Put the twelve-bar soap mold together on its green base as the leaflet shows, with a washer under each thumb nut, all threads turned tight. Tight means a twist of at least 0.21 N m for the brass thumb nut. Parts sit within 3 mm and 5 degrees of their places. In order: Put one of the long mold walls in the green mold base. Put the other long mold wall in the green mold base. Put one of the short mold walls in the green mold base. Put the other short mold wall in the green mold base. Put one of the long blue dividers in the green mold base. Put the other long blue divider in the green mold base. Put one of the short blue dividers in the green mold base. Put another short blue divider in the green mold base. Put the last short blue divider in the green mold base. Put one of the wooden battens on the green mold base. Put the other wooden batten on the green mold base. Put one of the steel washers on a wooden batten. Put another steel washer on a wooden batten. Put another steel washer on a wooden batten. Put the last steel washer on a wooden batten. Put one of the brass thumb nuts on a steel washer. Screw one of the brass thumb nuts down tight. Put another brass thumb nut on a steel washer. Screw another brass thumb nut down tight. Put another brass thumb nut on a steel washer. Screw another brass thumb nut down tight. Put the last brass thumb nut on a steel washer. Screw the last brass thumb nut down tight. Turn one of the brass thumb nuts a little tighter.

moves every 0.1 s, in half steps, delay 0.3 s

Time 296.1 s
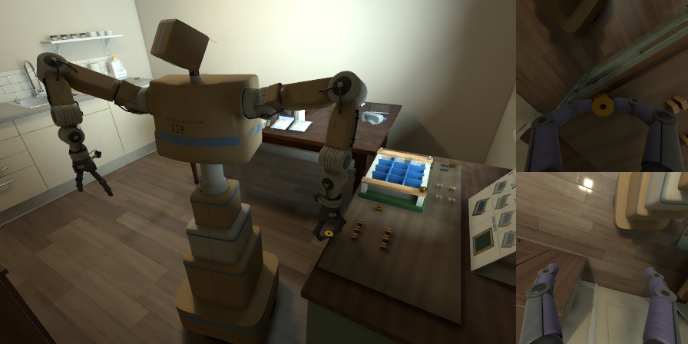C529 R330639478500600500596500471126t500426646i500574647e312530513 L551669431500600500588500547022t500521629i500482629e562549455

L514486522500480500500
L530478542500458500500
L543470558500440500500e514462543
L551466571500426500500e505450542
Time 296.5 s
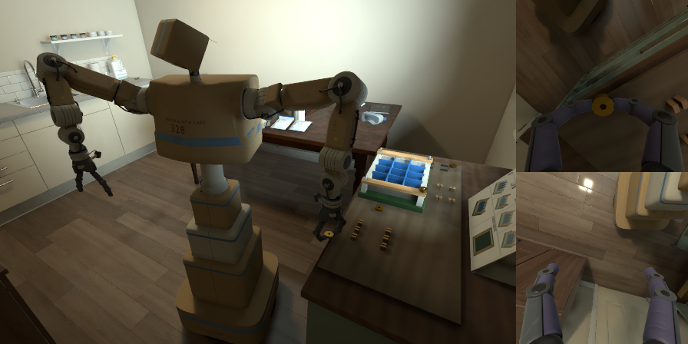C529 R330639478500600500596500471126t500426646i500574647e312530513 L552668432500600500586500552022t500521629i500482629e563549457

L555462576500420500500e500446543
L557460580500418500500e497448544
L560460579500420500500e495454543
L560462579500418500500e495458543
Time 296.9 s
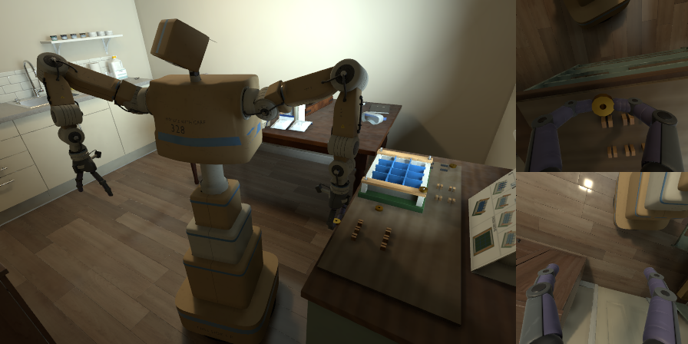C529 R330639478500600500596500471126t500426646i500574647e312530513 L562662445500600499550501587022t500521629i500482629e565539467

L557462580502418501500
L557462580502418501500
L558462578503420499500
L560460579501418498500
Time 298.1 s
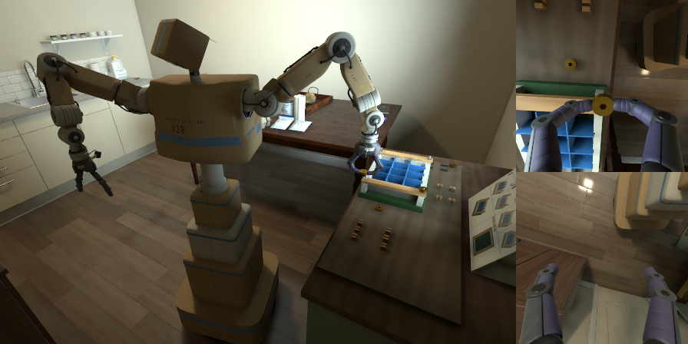C529 R330639478500600500596500471126t500426646i500574647e312530513 L599642492500600499405500532022t500521629i500482629e565526497

L499502504501498498500
hold
hold
hold
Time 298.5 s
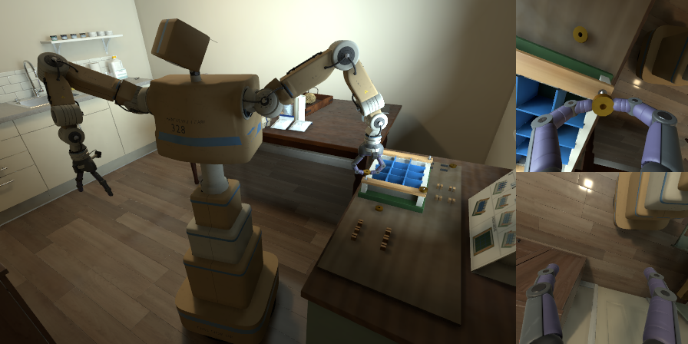C529 R330639478500600500596500471126t500426646i500574647e312530513 L603647497500600500401500514022t500521629i500482629e568531500

L502502501
L503506499
hold
hold
hold
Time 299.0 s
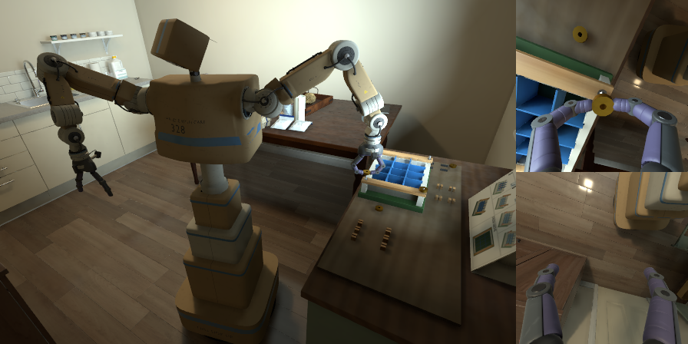C529 R330639478500600500596500471126t500426646i500574647e312530513 L603648497500600500401500514022t500521629i500482629e568531500

L499498502
L499500502
L499506502
L498508503e503508509
L498506503e502506511
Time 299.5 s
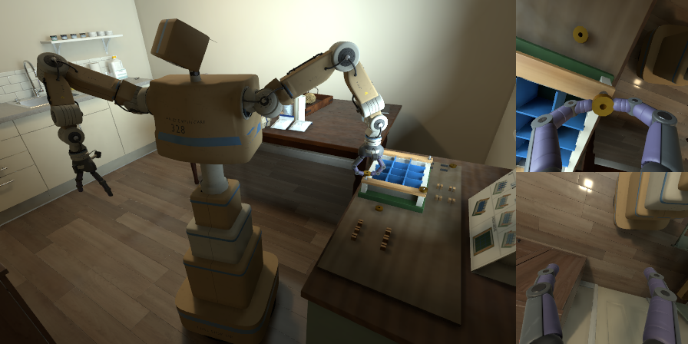C529 R330639478500600500596500471126t500426646i500574647e312530513 L604649497500600500401500514022t500521629i500482629e569532499

hold
L499504502
hold
hold
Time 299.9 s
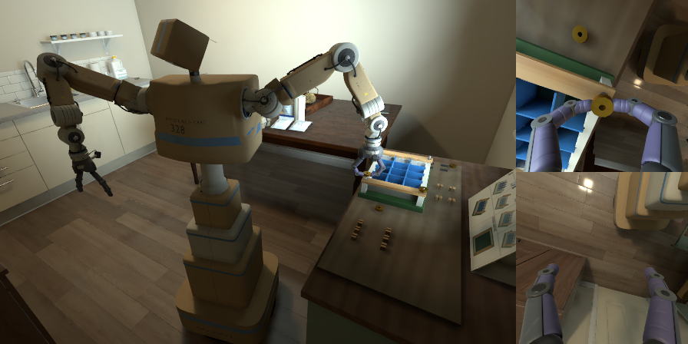C529 R330639478500600500596500471126t500426646i500574647e312530513 L604649497500600500401500515022t500520628i500482629e569533501

L499502502
hold
hold
L502502501
hold
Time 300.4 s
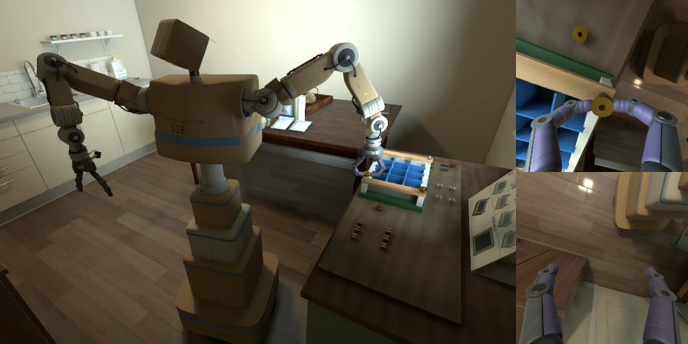C529 R330639478500600500596500471126t500426646i500574647e312530513 L604649497500600500401500515022t500520628i500482629e569533501

L501502503
L499502504
hold
L498502503
hold
L496500502
L494500501
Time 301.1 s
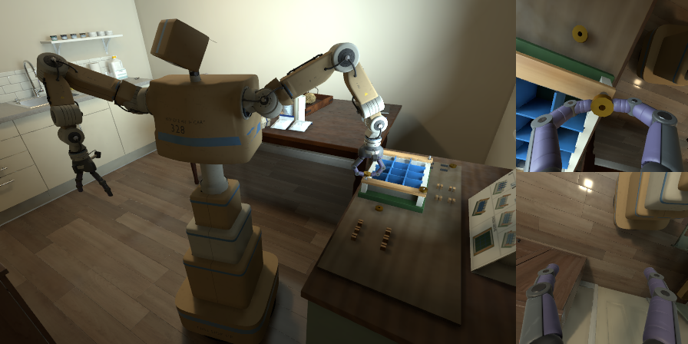C529 R330639478500600500596500471126t500426646i500574647e312530513 L604649497500600500401500515022t500520628i500482629e569533501

L496502499
hold
L500496500
L503496499
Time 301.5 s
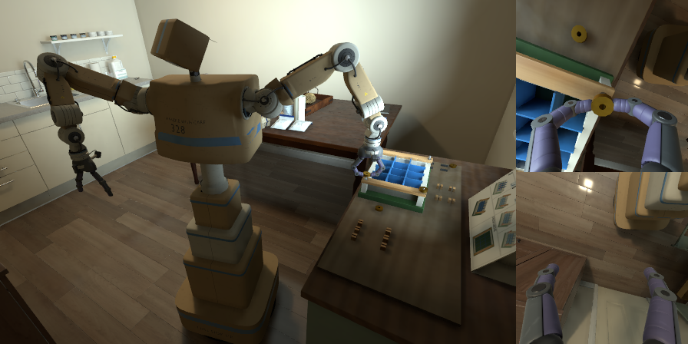C529 R330639478500600500596500471126t500426646i500574647e312530513 L603650497500600500401500515022t500520629i500482630e569533501

hold
L503496502
hold
L501498503
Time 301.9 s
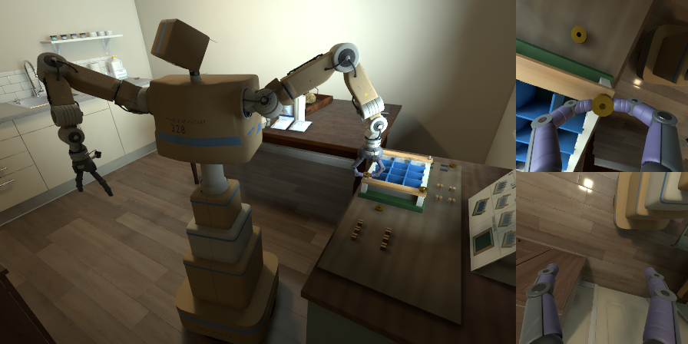C529 R330639478500600500596500471126t500426646i500574647e312530513 L603650496500600500401500514022t500521629i500482630e569533501

hold
L501500503
hold
hold
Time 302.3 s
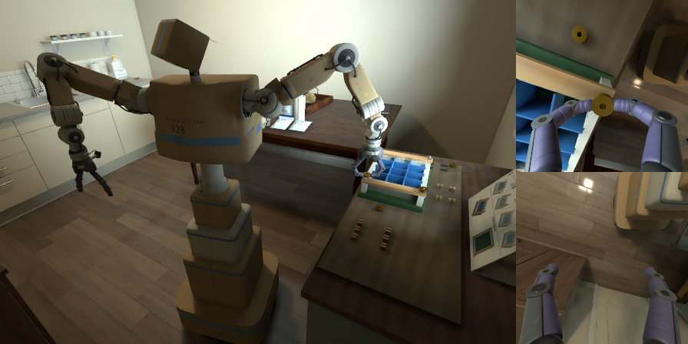C529 R330639478500600500596500471126t500426646i500574647e312530513 L603650497500600500401500514022t500520629i500482630e569533501

hold
L499504502
L499508502500508500500e503508509
L500506500500548500500e503506502
L502500501500592500500
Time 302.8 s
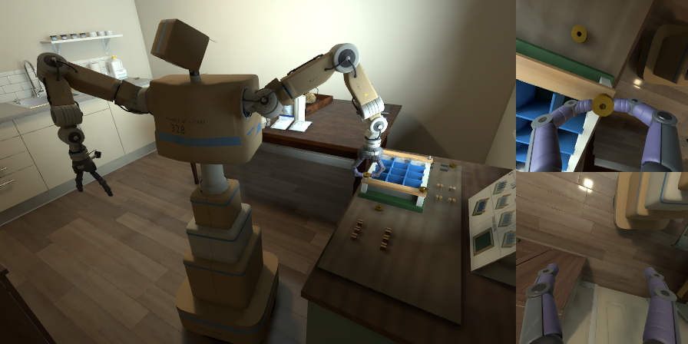C529 R330639478500600500596500471126t500426646i500574647e312530513 L603650497500600500401500514022t500521629i500482630e569533501

L500500500500616500500
L500500500500620500500
L500498500500622500500
L499498502500620500500
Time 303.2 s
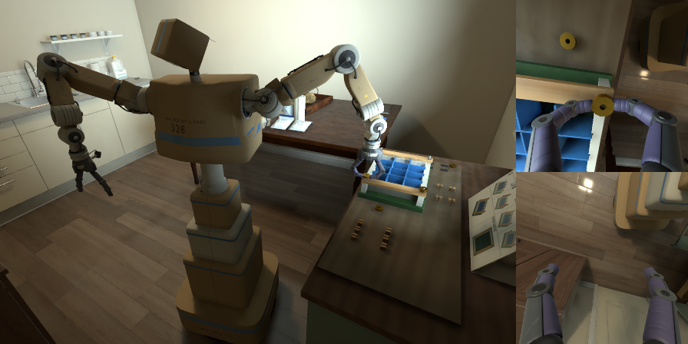C529 R330639478500600500596500471126t500426646i500574647e312530513 L603652497500600500417500555022t500521629i500482629e570534499

L499500502500620500500e499506458
L499500502500620500500
L498498503502620501500
L498498503500620500500
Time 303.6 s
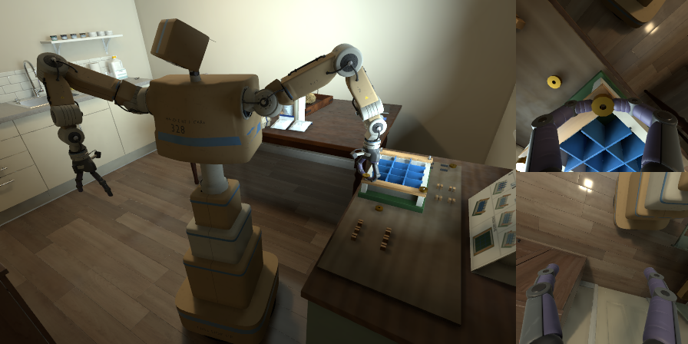C529 R330639478500600500596500471126t500426646i500574647e312530513 L603652496500600500490500600022t500521629i500482629e570534491

L498500503500620500500
L498500503501622498500e500514464
L499498504501622498500
L498498506500622500500
